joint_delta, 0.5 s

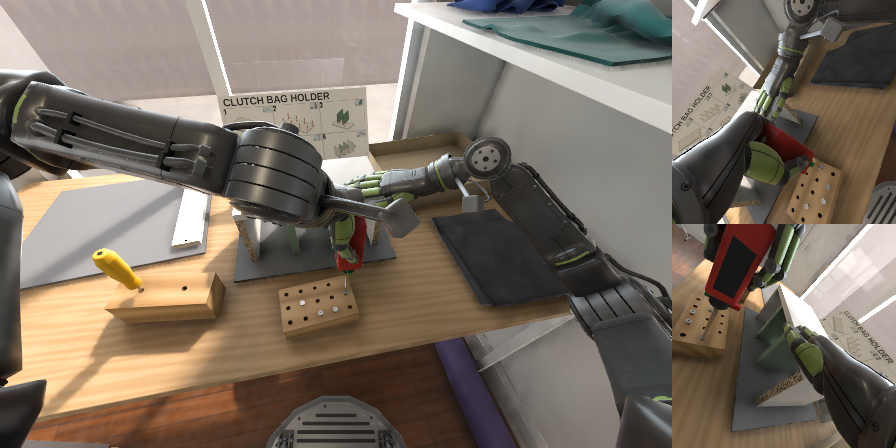R joints 52 39 -38 101 90 -74 -32, 480 -102 136, 7 23 -97, 22 95 24, 30, tips 55 104 74, 26 144 97, 4 155 100, -18 145 97, -40 123 85. L joints 112 25 -91 130 74 -77 86, 350 -15 210, -1 -4 -100, -91 41 -1, 28, tips 38 -26 122, 17 -73 126, 3 -65 124, -12 -60 120, -28 -64 109. Torso joints 358. Base. Head 0 47. Camera 97 0 526, 68 0 -73, 0 -100 0

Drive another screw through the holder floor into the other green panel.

R520489462485470460518485t500500500i500489510m502470523r501497504 L500497499497506497496485t495469489i502522494m501507497r500500500l500500500 T499 B500500500 E499500
